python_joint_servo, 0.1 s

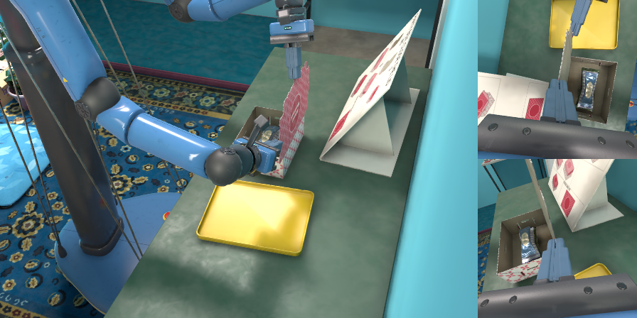R joints 14 12 71 65 -83 86, 558 -129 147, 29 86 -42, 95 -33 0, 0. L joints -13 22 97 24 -101 102, 574 15 262, 17 -44 -88, -97 10 -23, 0. Torso joints 778. Base. Camera 764 -1058 956, -23 71 -66, 96 26 -5
right.servo_j([0.249, 0.215, 1.244, 1.141, -1.450, 1.507])
right.gripper.move(0.000)
left.servo_j([-0.219, 0.385, 1.685, 0.417, -1.767, 1.782])
left.gripper.move(0.000)
torso.move(0.778)
base.move(0.000, 0.000, 0.000)

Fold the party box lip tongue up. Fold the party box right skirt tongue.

right.servo_j([0.236, 0.119, 1.369, 1.140, -1.317, 1.602])
left.servo_j([-0.228, 0.301, 1.783, 0.386, -1.650, 1.729])
